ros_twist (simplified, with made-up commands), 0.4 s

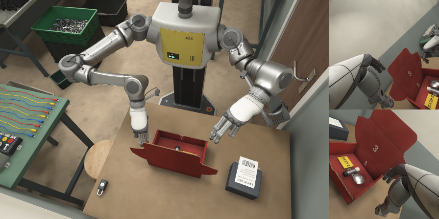R 585 -55 981, 6 -4 -100, 94 34 4, 78, tips 11 4 134, 26 99 135, 7 97 135, -11 44 71. L 589 261 1171, 33 -21 -92, -78 48 -39, 85, tips 10 0 134, 25 -102 135, 7 -102 136, -11 -43 71. Base. Camera 925 203 1808, -49 -21 -84, -28 96 -7

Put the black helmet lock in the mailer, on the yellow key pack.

right_twist: {linear: {x: 0.046, y: -0.167, z: 0.014}, angular: {x: -0.10, y: -0.10, z: 0.66}}
right_gripper: {position: 0.077}
right_thumb: {thumb_x: 0.000, thumb_y: 0.000, thumb_z: 0.000}
right_index: {index_x: 0.000, index_y: 0.000, index_z: 0.000}
right_middle: {middle_x: 0.000, middle_y: 0.000, middle_z: 0.000}
right_ring: {ring_x: 0.000, ring_y: 0.000, ring_z: 0.000}
left_twist: {linear: {x: 0.000, y: -0.001, z: 0.000}, angular: {x: 0.00, y: 0.00, z: 0.00}}
left_gripper: {position: 0.085}
left_thumb: {thumb_x: 0.000, thumb_y: 0.000, thumb_z: 0.000}
left_index: {index_x: 0.000, index_y: 0.000, index_z: 0.000}
left_middle: {middle_x: 0.000, middle_y: 0.000, middle_z: 0.000}
left_ring: {ring_x: 0.000, ring_y: 0.000, ring_z: 0.000}
cmd_vel: {linear: {x: 0.000, y: 0.000}, angular: {z: 0.000}}
